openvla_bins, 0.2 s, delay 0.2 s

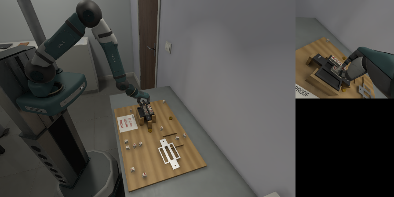R -24 48 961, 7 79 61, 96 -21 17, 5, tips 15 32 124, 16 62 125, 7 43 72. Base. Camera 773, 1 -79 -61

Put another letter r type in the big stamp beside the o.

128 134 135 128 128 128 5 128 128 128 128 128 128 128 128 128 128 128 128
